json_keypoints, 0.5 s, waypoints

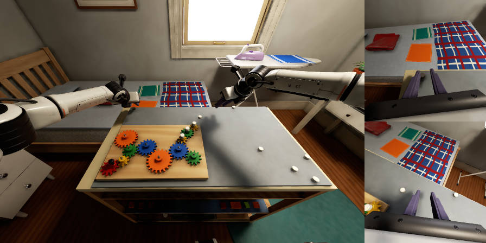R 677 -274 100, 55 14 -82, 24 -97 -1, 35. L 796 223 59, 70 3 -72, 4 -100 0, 33. Base. Camera 152 -9 489, 73 -8 -68, -10 -99 0
{"right": {"points": [611.2, -291.3, 199.4, 670.4, -247.7, 100.7, 683.6, -300.6, 100.3]}, "left": {"points": [712.2, 219.5, 145.3, 796.8, 196.6, 59.2, 794.6, 249.4, 59.1]}, "base": [0.0, 0.0, 0.000]}

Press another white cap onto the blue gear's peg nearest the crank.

{"right": {"points": [675.5, -397.4, 152.6, 754.6, -376.3, 60.7, 750.1, -430.7, 60.5]}, "left": {"points": [712.3, 219.7, 145.4, 796.9, 196.8, 59.3, 794.6, 249.6, 59.3]}}
